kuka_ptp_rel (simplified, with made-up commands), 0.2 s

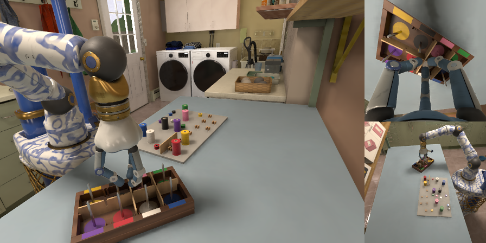R joints 54 52 74 85 -50 81 -35, 559 -103 82, 0 1 -100, 54 84 1, 13, tips 0 -15 144, 12 7 144, -13 7 144. Torso joints 483. Base. Camera 876 -316 365, -55 74 -39, 81 58 -5

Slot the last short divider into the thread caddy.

PTP_REL {A1 0.16, A2 -3.38, A3 2.18, A4 3.72, A5 2.41, A6 -1.12, A7 8.73}
GRIP(0.0)
SET_thumb({thumb_x 0.0, thumb_y -2.9, thumb_z 1.8})
SET_index({index_x 3.2, index_y 2.1, index_z 1.9})
SET_middle({middle_x -3.3, middle_y 1.8, middle_z 1.9})
